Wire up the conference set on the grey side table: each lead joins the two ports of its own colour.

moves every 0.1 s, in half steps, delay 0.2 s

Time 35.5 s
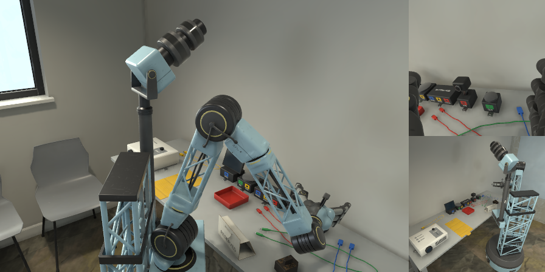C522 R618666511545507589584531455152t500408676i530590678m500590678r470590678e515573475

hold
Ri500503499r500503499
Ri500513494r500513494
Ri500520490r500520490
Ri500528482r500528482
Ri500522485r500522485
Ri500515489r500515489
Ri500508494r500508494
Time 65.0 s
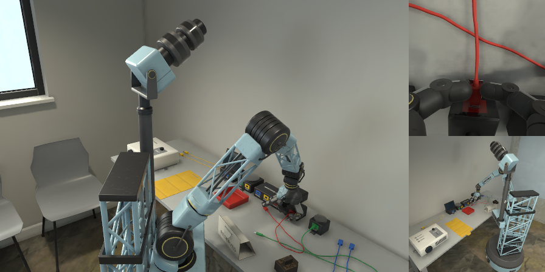C522 R613737584506599509433498574009t500482657i530625657m500514659r470626656e558595504

hold
R506500506
R510500508
R514500512
R517500513r500499501
R518500515
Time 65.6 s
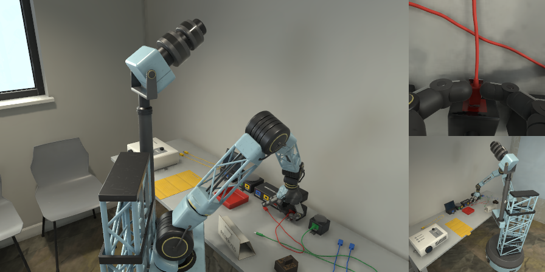C522 R614737584506599509433498574009t500482657i530625657m500514659r470626656e559595504

R522500517r500498502
R523500519r500499501
Rr500501499
R517502513r500504496
R510502508
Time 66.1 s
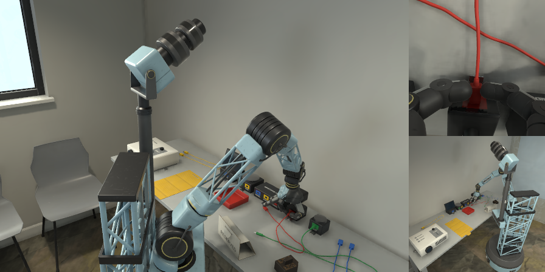C522 R615737585506599509431498572009t500482657i530625657m500514659r470626656e560596504

R509502507
hold
hold
R502502503
R498502501
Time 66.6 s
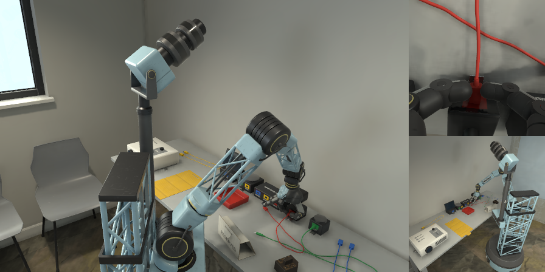C522 R615737585507599509431498572009t500482656i530625657m500514659r470626655e559596504

Rr500499501
R500500500r500498502
Rr500499501
Rr500502498
Rr500504496
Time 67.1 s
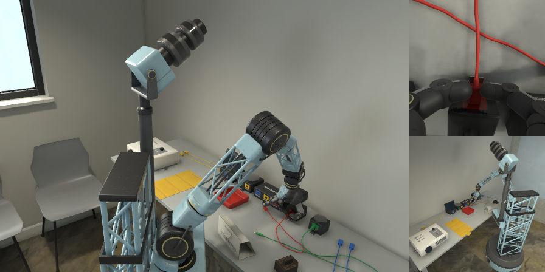C522 R614737584506599509431498573009t500482657i530625657m500514659r470626656e559595504

Rr500504495
Rt500514492i500501499m500477485r500502498
Rt500505498m500491496r500501499
Rt500499500i500501500m500499500r500500501
R501498502m500501500
R500494500t500499500
R495480496t500499499i500500501m500500499
R490462492500502500500t500497499i500501500m500502499
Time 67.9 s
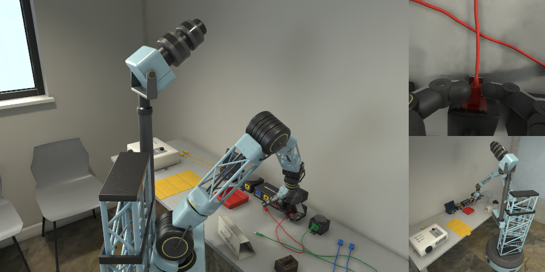C522 R614737584506599509431498573012t500480657i530624658m500515660r470626656e559595504

R491436485501498497500t500493500m500507500
R498424478503494493500t500491501m500511501
R513432471504492488500r500499501
R532452464504490484500m500506500
R553472452505486476500
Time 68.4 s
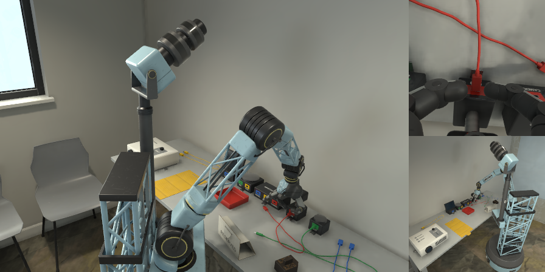C522 R613725582509599510430499571023t500475657i530625657m500521660r470626656e551589499

R572480436506482466500
R582488423503480461500
R587492423497478464500
R590498421491476477500
R595498420484474493500
